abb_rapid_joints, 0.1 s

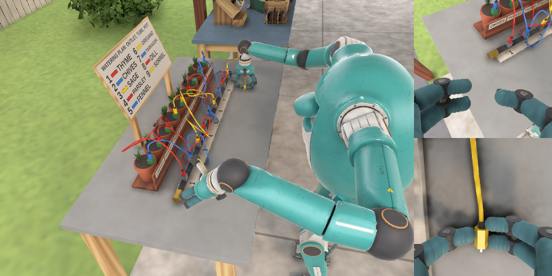R joints 33 55 -3 77 53 -102 172, 457 -512 1, 0 -1 -100, -99 -15 0, 11, tips 0 -17 130, 12 10 131, -12 13 131. L joints -22 94 40 110 -68 58 -111, 430 421 252, 54 -37 -76, -57 -82 0, 26, tips 0 22 130, 12 -21 131, -12 -21 131. Torso joints 475. Base. Camera 198 961 933, 25 -72 -65, -96 -26 -8
T_ROB_R: MoveAbsJ [32.9,54.9,-2.6,76.9,53.1,-101.6,171.8], vmax, fine, tool0;
T_ROB_R: g_MoveTo 11.5;
T_ROB_R: Set_thumb [0.0,-17.1,130.0];
T_ROB_R: Set_index [11.5,10.5,131.3];
T_ROB_R: Set_middle [-11.5,12.6,131.0];
T_ROB_L: MoveAbsJ [-21.6,94.2,40.2,109.5,-68.0,58.3,-111.0], vmax, fine, tool0;
T_ROB_L: g_MoveTo 25.8;
T_ROB_L: Set_thumb [0.0,22.0,129.6];
T_ROB_L: Set_index [11.5,-20.6,130.6];
T_ROB_L: Set_middle [-11.5,-21.4,130.6];
Set_torso [475.0];
Set_base [0.0,0.0,0.0];

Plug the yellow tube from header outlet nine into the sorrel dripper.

T_ROB_R: MoveAbsJ [32.9,54.9,-2.7,76.9,53.1,-101.5,171.8], vmax, fine, tool0;
T_ROB_R: g_MoveTo 0.0;
T_ROB_R: Set_thumb [0.0,-4.2,121.9];
T_ROB_R: Set_index [11.5,3.1,125.1];
T_ROB_R: Set_middle [-11.5,2.4,125.0];
T_ROB_L: Set_thumb [0.0,22.7,129.2];
T_ROB_L: Set_index [11.5,-21.1,130.7];
T_ROB_L: Set_middle [-11.5,-21.3,130.7];
Set_base [0.0,0.1,0.0];
